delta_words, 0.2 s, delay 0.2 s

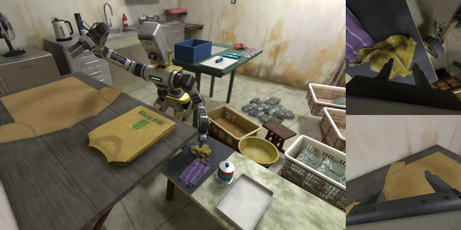R -544 253 978, -75 46 -48, -54 -1 84, 110. L 185 932 985, -7 99 8, -4 -9 100, 51. Base. Camera 1003, -1 56 83, 100 2 0

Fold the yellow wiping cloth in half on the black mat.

R right 0 L right 30 down 2 near 2 tipnear 2 ccw 30 tipright 4 open 3 B500500500
